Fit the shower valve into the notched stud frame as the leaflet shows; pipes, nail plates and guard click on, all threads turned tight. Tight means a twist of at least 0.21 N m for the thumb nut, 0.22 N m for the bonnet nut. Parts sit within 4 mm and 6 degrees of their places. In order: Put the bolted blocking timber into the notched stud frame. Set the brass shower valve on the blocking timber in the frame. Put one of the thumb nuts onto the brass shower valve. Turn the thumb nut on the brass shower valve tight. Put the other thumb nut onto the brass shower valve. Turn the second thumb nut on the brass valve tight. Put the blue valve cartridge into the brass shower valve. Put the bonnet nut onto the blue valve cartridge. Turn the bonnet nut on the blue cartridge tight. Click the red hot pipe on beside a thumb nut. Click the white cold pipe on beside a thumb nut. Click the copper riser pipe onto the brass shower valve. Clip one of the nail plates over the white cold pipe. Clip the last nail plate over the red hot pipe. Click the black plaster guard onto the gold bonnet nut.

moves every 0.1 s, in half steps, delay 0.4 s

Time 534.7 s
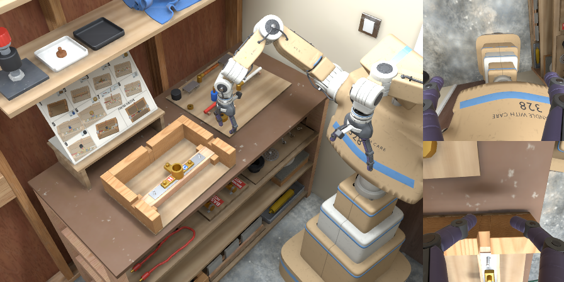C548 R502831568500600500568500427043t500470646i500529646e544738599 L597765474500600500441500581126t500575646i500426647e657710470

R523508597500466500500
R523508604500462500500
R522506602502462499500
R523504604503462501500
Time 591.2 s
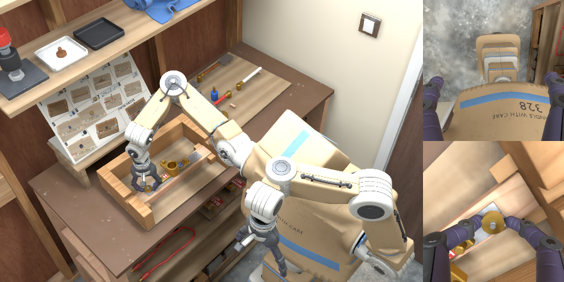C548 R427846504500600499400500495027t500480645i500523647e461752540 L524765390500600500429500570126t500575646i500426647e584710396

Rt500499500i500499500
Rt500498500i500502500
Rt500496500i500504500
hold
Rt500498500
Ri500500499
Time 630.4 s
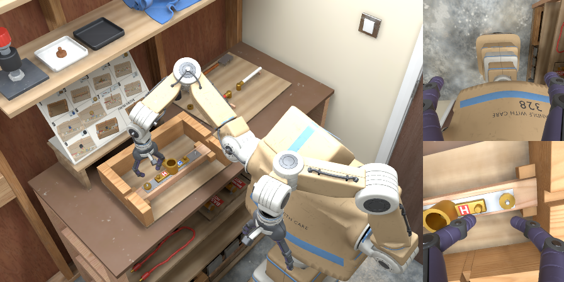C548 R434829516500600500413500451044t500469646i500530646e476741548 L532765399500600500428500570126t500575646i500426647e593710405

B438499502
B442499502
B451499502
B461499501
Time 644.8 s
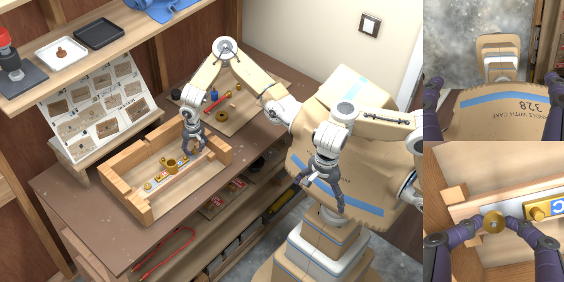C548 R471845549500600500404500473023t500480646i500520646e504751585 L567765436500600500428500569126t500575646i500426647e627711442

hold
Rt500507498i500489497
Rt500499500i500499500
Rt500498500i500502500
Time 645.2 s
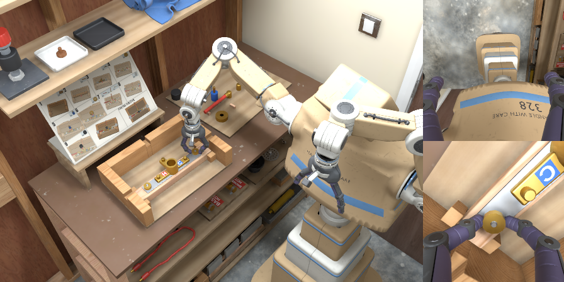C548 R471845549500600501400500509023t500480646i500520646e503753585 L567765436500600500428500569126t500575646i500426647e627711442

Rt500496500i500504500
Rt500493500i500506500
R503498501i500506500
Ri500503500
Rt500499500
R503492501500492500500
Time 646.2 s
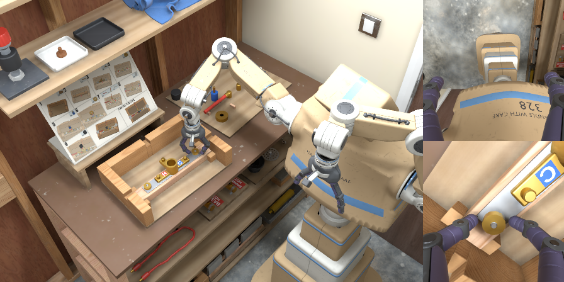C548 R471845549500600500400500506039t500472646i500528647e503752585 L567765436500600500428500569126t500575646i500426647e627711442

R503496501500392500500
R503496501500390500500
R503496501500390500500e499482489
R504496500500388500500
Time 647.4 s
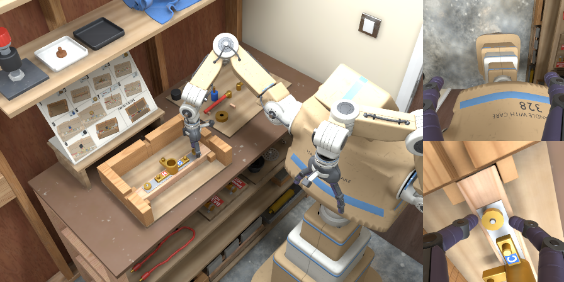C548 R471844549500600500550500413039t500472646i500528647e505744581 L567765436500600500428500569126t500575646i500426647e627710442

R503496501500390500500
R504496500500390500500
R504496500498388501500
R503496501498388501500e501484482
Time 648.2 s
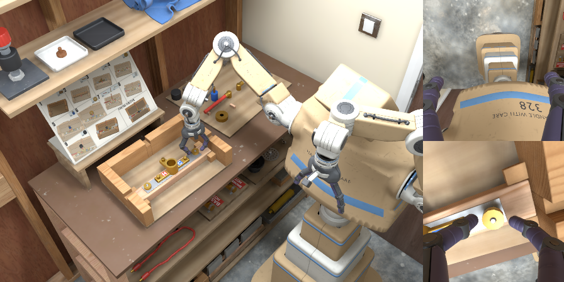C548 R471844549500600500585500553039t500472646i500528647e505737576 L567765436500600500428500569126t500575646i500426647e627711442

R504496498498392501500
R503496501500388500500
R503498501500390500500
R503496501500390500500
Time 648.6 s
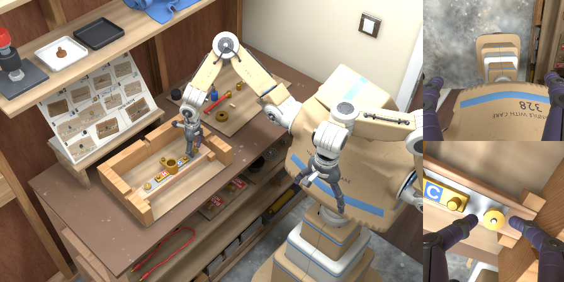C548 R471844549500600500521500598039t500472646i500528647e505735572 L567765436500600500428500569126t500575646i500426647e627711442

R503496501498392501500
R503500501498410501500
R503506501500438500500e491498484
R503506501500466500500
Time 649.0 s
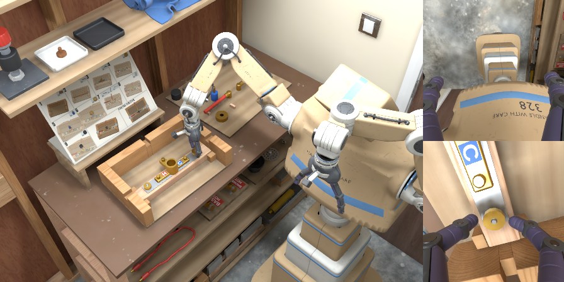C548 R471844549500600500443500582039t500472646i500528647e505732569 L567765436500600500428500569126t500575646i500426647e627711442

R501502502500486500500
hold
hold
hold
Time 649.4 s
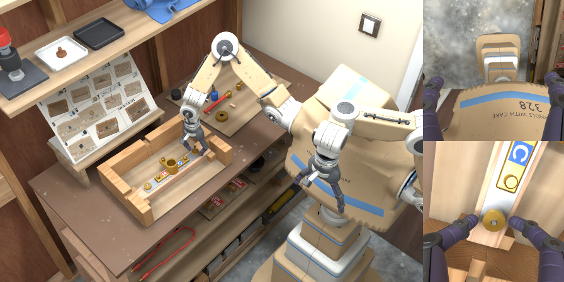C548 R471845549500600500411500546039t500472646i500528647e504731566 L567765436500600500428500569126t500575646i500426647e627711442

R504496498t500505500i500495500
hold
Rt500505500i500495500
Rt500505500i500495500
Rt500505500i500495500
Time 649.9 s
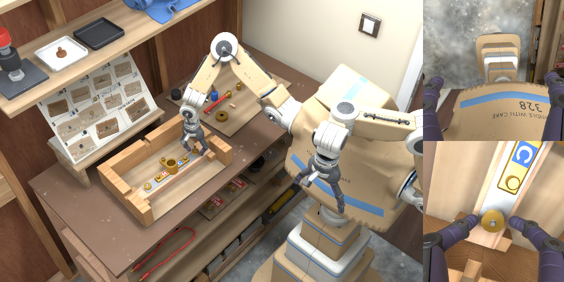C548 R470845549500600500410500544038t500473646i500527647e504731566 L567765436500600500428500569126t500575646i500426647e627711442

Rt500503500i500495500
Ri500498499
Rt500507497i500490496
Rt500512495i500483493
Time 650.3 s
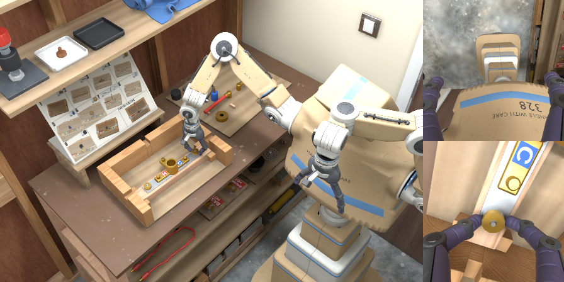C548 R471845549500600500410500544026t500479646i500521647e504731566 L567765436500600500428500569126t500575646i500426647e627711442

Rt500515494i500479492
R503496501501524502500
R503496501501566502500
R503496501500596500500
R503496501500606500500
R503496501500608500500
R503496501501610502500
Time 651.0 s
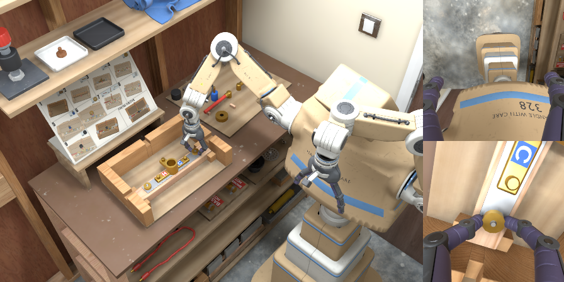C548 R471845549500600500417500555022t500480646i500519646e504732567 L567765436500600500428500569126t500575646i500426647e627711442

R503496501501608502500
R502496499500608500500
R502496499500608500500e497512508
R503496501500606500500
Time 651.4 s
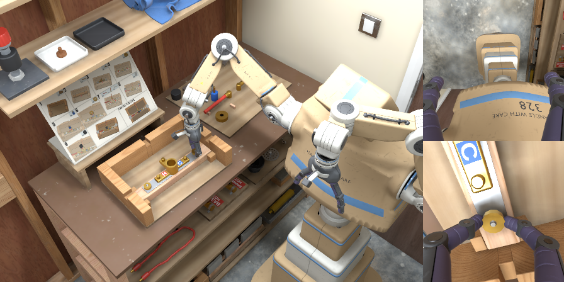C548 R470845549500600500479500598022t500480646i500519646e504735572 L567765436500600500428500569126t500575646i500426647e627711442

R504496500500608500500
R502496499500608500500
R502496499502608499500
R502496499502608499500
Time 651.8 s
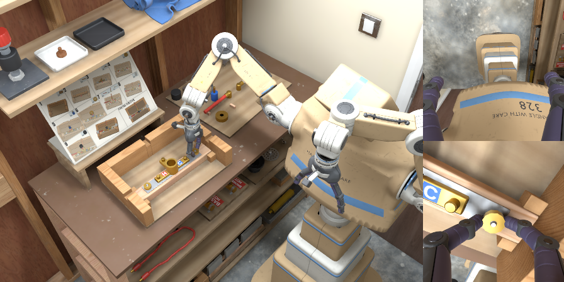C548 R470845549500600500554500584022t500480646i500519646e505737575 L567765436500600500428500569126t500575646i500426647e627711442

R504496500501608502500
R504496500501606502500
R503496501500608500500e496512506
R502496499500606500500
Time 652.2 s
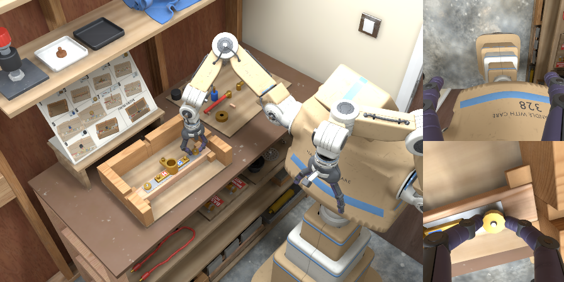C548 R470845549500600500598500520022t500480646i500519646e504741578 L567765436500600500428500569126t500575646i500426647e627711442

R502496499500606500500
R502496499500608500500
R503496501500608500500
R503496501500608500500
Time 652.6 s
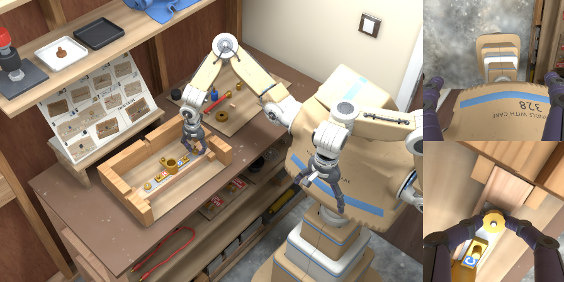C548 R470845549500600500584500445022t500481646i500519646e504743580 L567765436500600500428500569126t500575646i500426647e627711442

R502496499500606500500
R502498499500606500500
R502496499500608500500e497510503
R504496500500606500500
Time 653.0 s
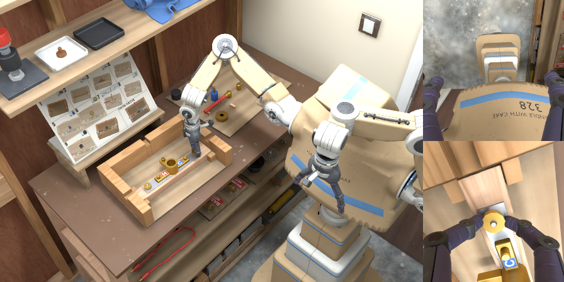C548 R470845550500600500520500402022t500480646i500519646e504747583 L567765436500600500428500569126t500575646i500426647e627711442

R503496501500608500500
R502496499500610500500
R502496499501606502500
R502496499501608502500
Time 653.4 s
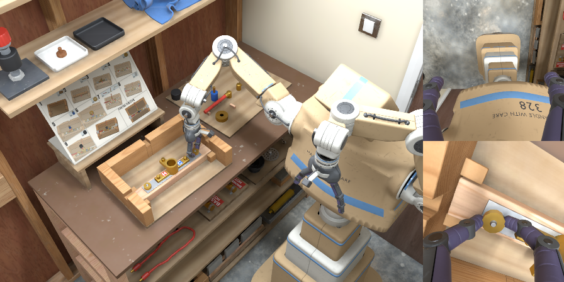C548 R470845549500600500445500416022t500480646i500519646e504749584 L567765436500600500428500569126t500575646i500426647e627711442

R503498501500584500500
R503496501500542500500
hold
hold
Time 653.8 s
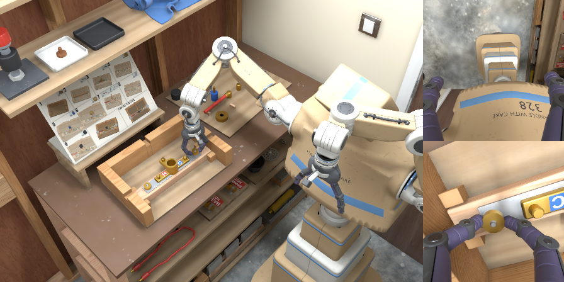C548 R470845549500600500402500481022t500480646i500519646e504753586 L567765436500600500428500569126t500575646i500426647e627711442

Rt500511496i500485494
Rt500504499i500495499
Rt500499500i500501500
Rt500497500i500503500
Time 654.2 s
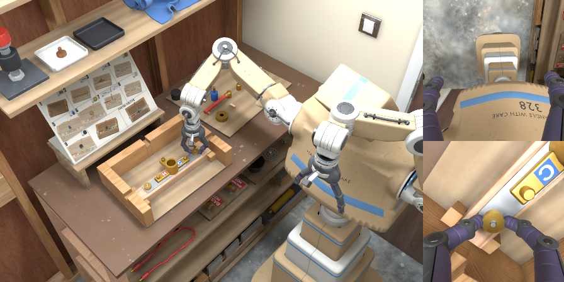C548 R470845549500600500400500509024t500479646i500520647e504753586 L567765436500600500428500569126t500575646i500426647e627711442

Rt500495500i500505500
R504498498t500493500i500508500
Rt500495500i500506500
hold
R503496501500498500500i500501500
R503488501500484500500
R503482501500466500500
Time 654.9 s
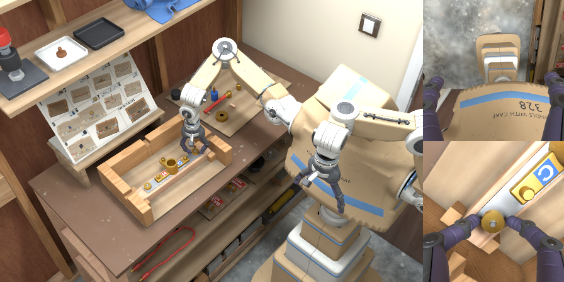C548 R470846549500600500400500509038t500472646i500527647e503753586 L567765436500600500428500569126t500575646i500426647e627711442

R504486500500438500500
R504494500500412500500
R502496499500398500500e500482491
R502496499500396500500
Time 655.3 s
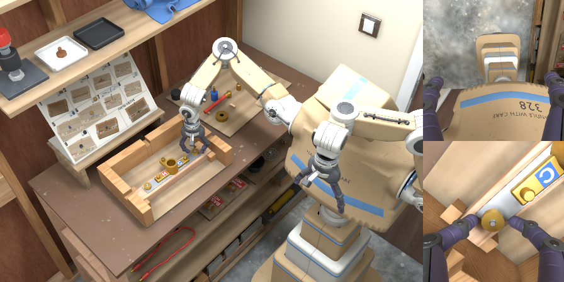C548 R470844550500600500400500497039t500472646i500528647e504752586 L567765436500600500428500569126t500575646i500426647e627711442

R504496500500396500500
R504496500500396500500
R503496501500394500500
R502496499500394500500
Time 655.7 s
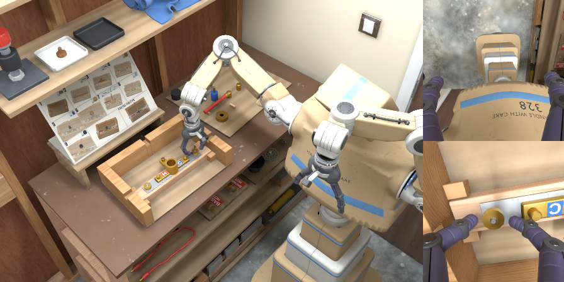C548 R470843549500600500425500434039t500472646i500528647e504749584 L567765436500600500428500569126t500575646i500426647e627711442

R503498501500396500500
R502498499500396500500
R503496501500398500500
R503496501500396500500e500482487
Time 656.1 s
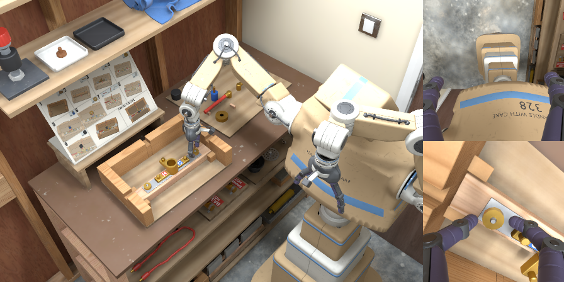C548 R470843549500600500492500400039t500472646i500528647e505746583 L567765436500600500428500569126t500575646i500426647e627711442

R504496500500396500500
R504496500500394500500
R504496500500394500500
R503496501498394501500
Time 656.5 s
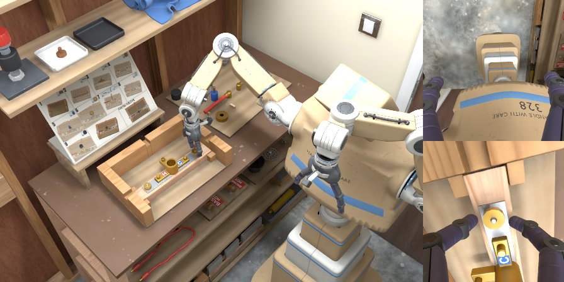C548 R470844549500600500563500422039t500472646i500528647e505743581 L567765436500600500428500569126t500575646i500426647e627711442

R503496501498396501500
R503498501500396500500
R504498498500396500500
R504496498500394500500e498484481
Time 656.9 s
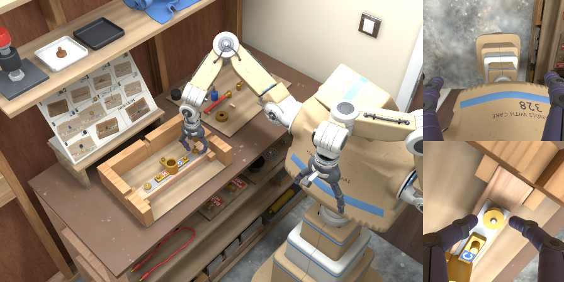C548 R470843549500600500599500488039t500472646i500528647e505740578 L567765436500600500428500569126t500575646i500426647e627711442

R503496501500396500500
R503496501500396500500
R503496501498398501500
R504496500498396501500
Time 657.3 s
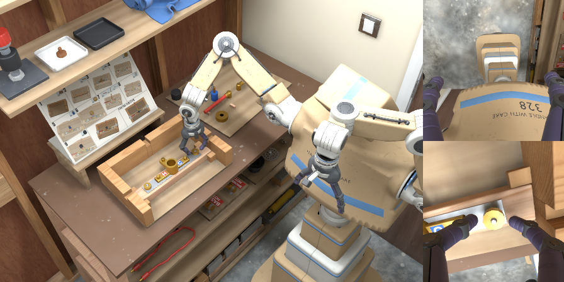C548 R471844549500600500580500560039t500472646i500528647e505737575 L567765436500600500428500569126t500575646i500426647e627711442

R504496500500396500500
R503498501500398500500
R502504499498426501500
R503510501498452501500
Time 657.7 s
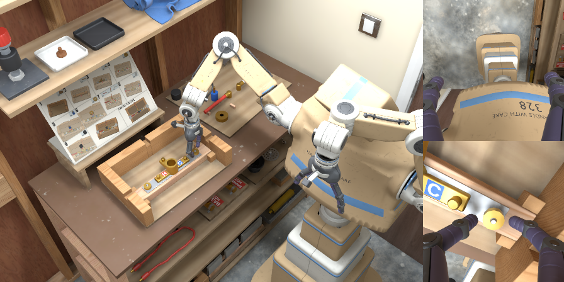C548 R471843549500600500517500599039t500472646i500528647e505735573 L567765436500600500428500569126t500575646i500426647e627711442

R504506500498478501500
hold
hold
hold
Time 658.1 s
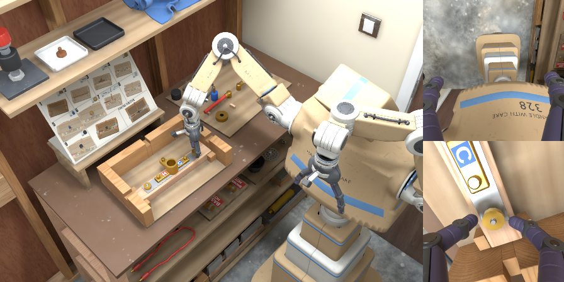C548 R471845549500600500462500592039t500472646i500528647e505734571 L567765436500600500428500569126t500575646i500426647e627711442

Rt500505500i500495500
R502498499
Rt500505500i500495500
Rt500505500i500495500
Rt500505500i500495500
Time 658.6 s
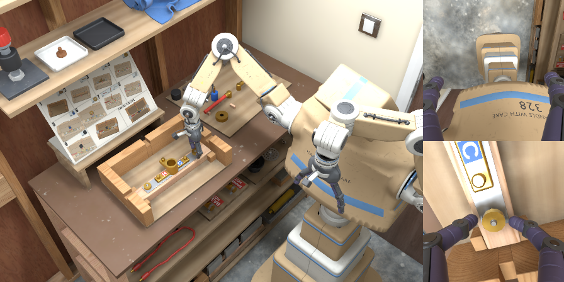C548 R471845549500600499459500591039t500472646i500528647e505734571 L567765436500600500428500569126t500575646i500426647e627711442

Rt500502500i500499500
Rt500505498i500492497
Rt500510496i500484494
Rt500514494i500478491
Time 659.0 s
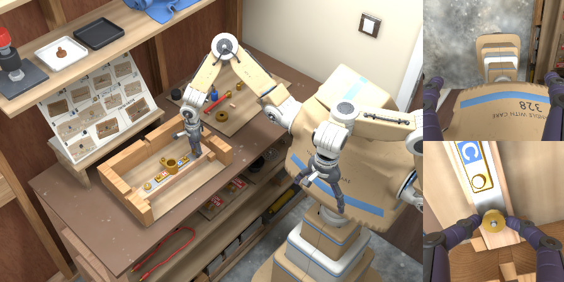C548 R471845549500600499459501591027t500478646i500522647e505734571 L567765436500600500428500569126t500575646i500426647e627711442

hold
R503496501501524502500t500514495i500479492
R503496501501566502500e496504502
R503494501500598500500
R503496501500608500500
R502496499500612500500
R503496501500610500500
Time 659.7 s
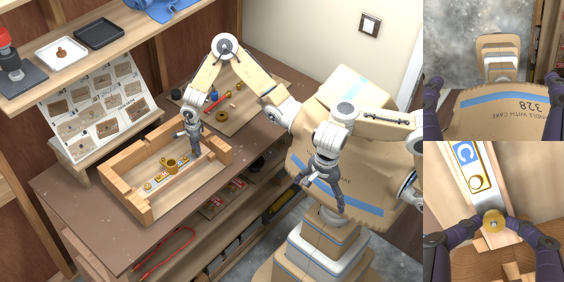C548 R471846549499600500480500598024t500480646i500520646e505735571 L567765436500600500428500569126t500575646i500426647e627711442

R503496501500610500500
R504496500502608499500
R504496500502610499500
R504496500500608500500
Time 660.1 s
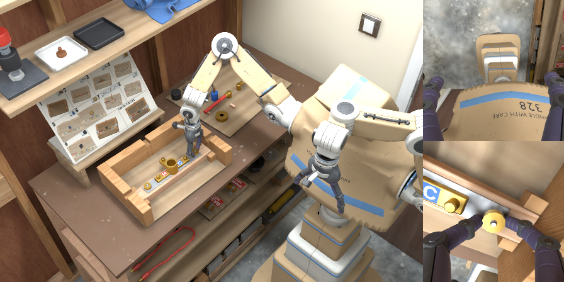C548 R471846549500600499556501583024t500480646i500520646e505737575 L567765436500600500428500569126t500575646i500426647e627710442

R503496501500610500500
R504496500500608500500
R504496500500610500500e498512505
R504496500500612500500
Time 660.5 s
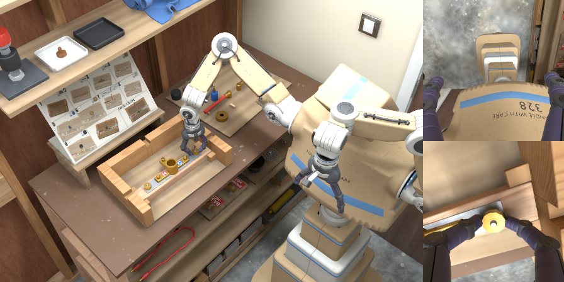C548 R471846549500600500599500517024t500480646i500520646e504741578 L567765436500600500428500569126t500575646i500426647e627710442

R504496498500610500500
R504496498500608500500
R504496500500608500500
R504496500500610500500
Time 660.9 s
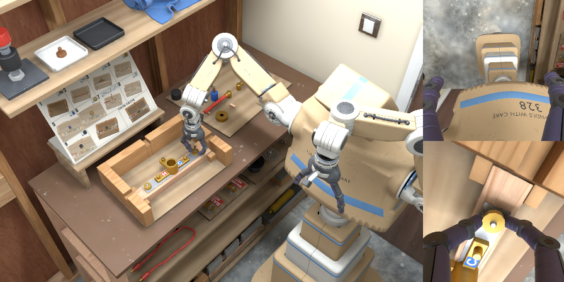C548 R471846549500600500581500441024t500480646i500520646e504743580 L567765436500600500428500569126t500575646i500426647e627711442

R502496499500610500500
R502496499500608500500
R503496501500612500500
R504496500498610501500
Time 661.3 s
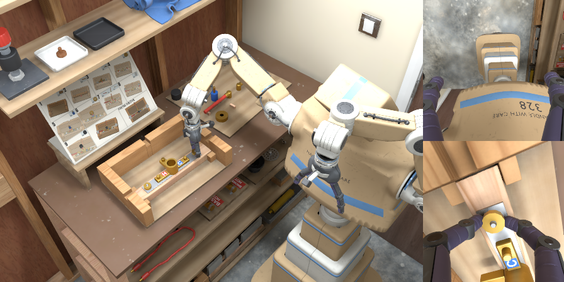C548 R471846549500600500513500401023t500480646i500520646e504747583 L567765436500600500428500569126t500575646i500426647e627711442

R504496500500610500500e498510505
R504496500500610500500
R504496498500610500500
R504496498500610500500
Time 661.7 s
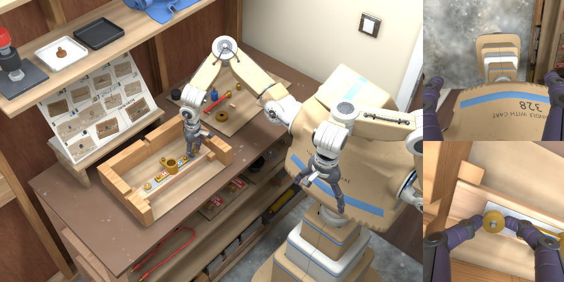C548 R471846549500600500438500421023t500480646i500520646e504750585 L567765436500600500428500569126t500575646i500426647e627711442

R503496501500588500500
R504496500500544500500
hold
hold
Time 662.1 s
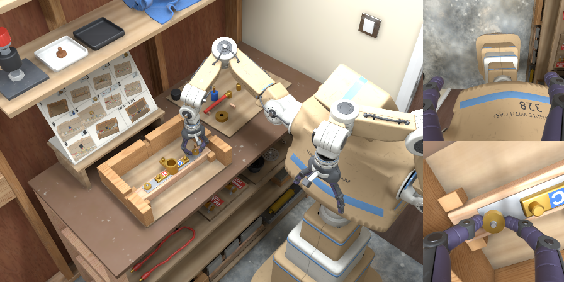C548 R471846549500600500401500489023t500480646i500520646e503753586 L567765436500600500428500569126t500575646i500426647e627711442

Rt500510497i500485495
Rt500504499i500495499
Rt500499500i500501500
Rt500497500i500503500
Rt500495500i500504500
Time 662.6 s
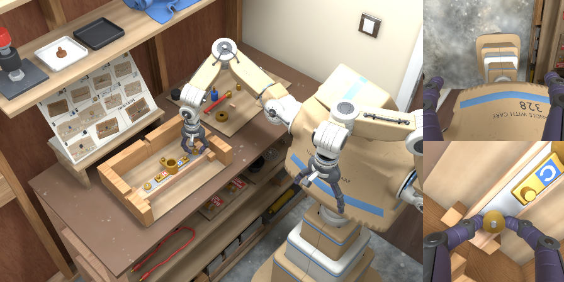C548 R471846549500600500400500508025t500480646i500521647e503753586 L567765436500600500428500569126t500575646i500426647e627711442

Rt500493500i500505500
Rt500495500
hold
R502494499501498502500
R502488499501486502500
R503482501500466500500
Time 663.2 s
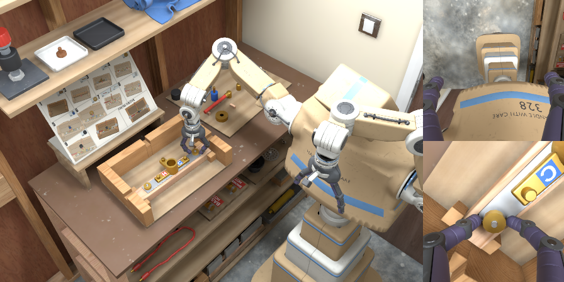C548 R471846549500600500400500508036t500474646i500526647e503753586 L567765436500600500428500569126t500575646i500426647e627711442

R503486501500434500500
R503494501500408500500
R502496499500396500500e500484491
R503496501500394500500
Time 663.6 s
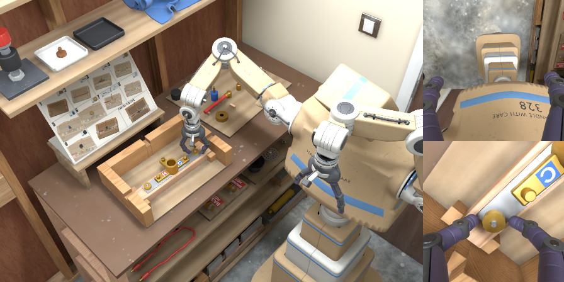C548 R471845549500600500400500501039t500472646i500528647e504752586 L567765436500600500428500569126t500575646i500426647e627711442

R504496498500394500500
R504496500500392500500
R504496500500394500500
R503498501500392500500
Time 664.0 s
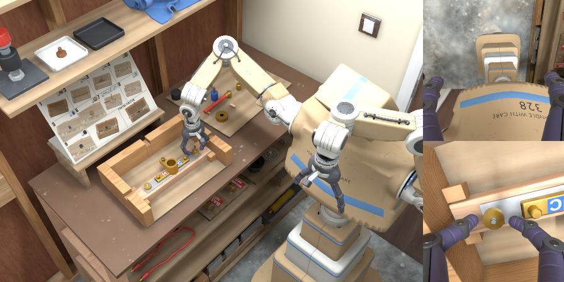C548 R470844549500600500421500439039t500472646i500528647e504749584 L567765436500600500428500569126t500575646i500426647e627711442

R503498501500392500500
R502496499500392500500e499484487
R504496500500394500500
R504496500500394500500
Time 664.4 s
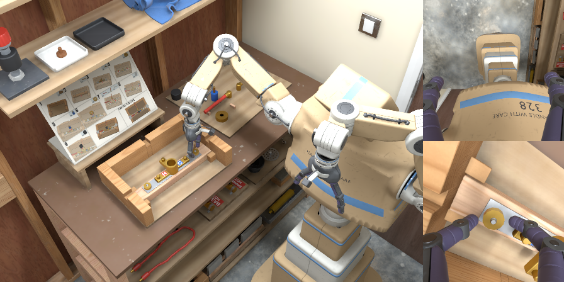C548 R471844549499600500488500401039t500472646i500528647e505746583 L567765436500600500428500569126t500575646i500426647e627711442

R503496501500392500500
R503496501500394500500
R503496501500392500500
R504498498500392500500e500484485
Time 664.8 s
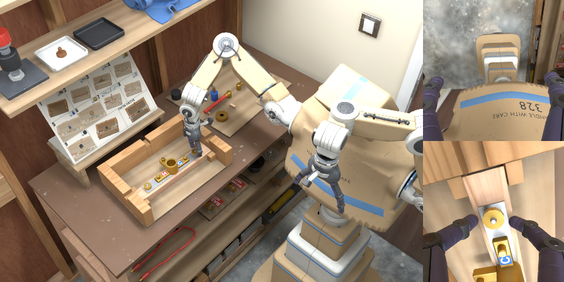C548 R471844549500600500562500422039t500472646i500528647e505743581 L567765436500600500428500569126t500575646i500426647e627711442

R504496498500394500500
R504496500500394500500
R503496501498392501500
R503498501498394501500
